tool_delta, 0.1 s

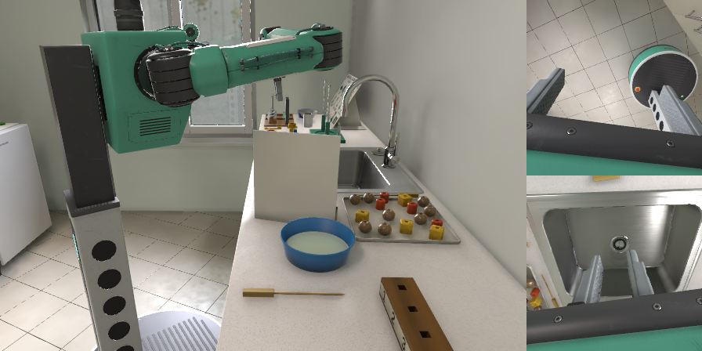R 57 215 1375, 12 99 1, -11 1 99, 28. L -314 192 1703, 0 100 0, 55 0 -84, 110. Base. Camera 1409, 0 36 93, 100 1 0

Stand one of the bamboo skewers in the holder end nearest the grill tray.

R510506531504492532498 L500500500500500500500 B500500500
